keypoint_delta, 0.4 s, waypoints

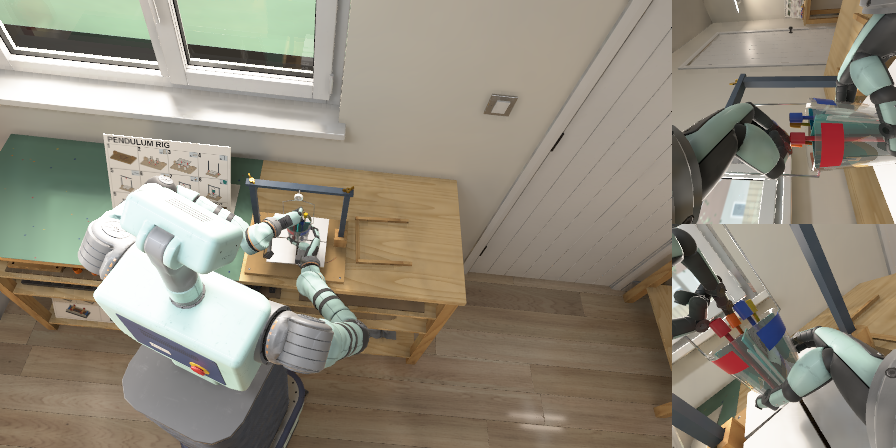R -24 1366 831, -65 17 74, 75 0 66, 66, tips 12 -2 105, 20 78 105, 5 77 106. L -38 1273 847, 11 61 79, -90 41 -18, 0, tips 18 -37 68, 13 -50 107, 5 -37 63. Base. Camera 1486, 6 84 54, 100 -7 0

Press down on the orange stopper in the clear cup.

R500500502512500510490500490t502514501i500492500m500495500 L499491504499503498499503498t500499500i502513497m500500500 B500500500
